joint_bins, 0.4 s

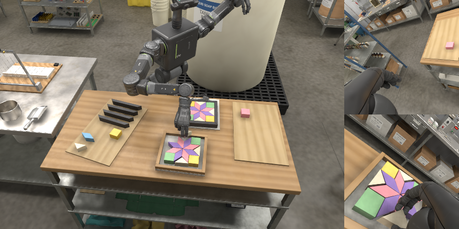R joints 86 60 -74 93 49 -93 81, 554 -430 90, 0 0 -100, 60 -80 0, 24, tips 15 27 124, 23 66 125, 6 67 125, -10 41 58, -22 41 52. L joints 163 62 -86 107 115 -115 51, 266 290 451, 0 0 -100, -100 0 0, 96, tips 15 12 123, 21 -106 124, 4 -106 125, -13 -107 122, -28 -104 102. Torso joints 241. Base. Camera 1205 -1106 1100, -54 49 -69, 67 74 -1

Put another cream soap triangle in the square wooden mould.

127 128 128 128 128 128 128 26 128 128 128 128 128 128 128 128 128 128 128 128 128 128 128 128 128 128 128 128 128 128 255 128 128 128 128 128 128 128 128 128 128 128 128 128 128 128 128 128 128 128
